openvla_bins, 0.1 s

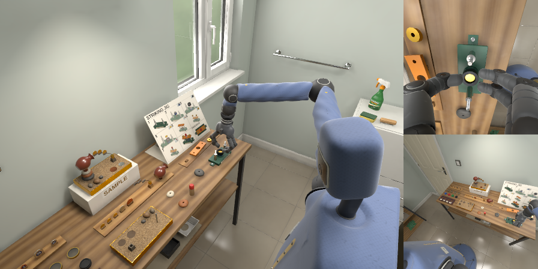R 115 83 1507, -10 84 54, 81 38 -44, 28, tips 0 -27 158, 15 24 160, -15 25 160. Base. Camera 995, 0 -82 -58

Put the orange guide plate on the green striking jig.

122 122 124 132 127 129 56 128 125 128 128 132 128 128 131 128 128 128 128
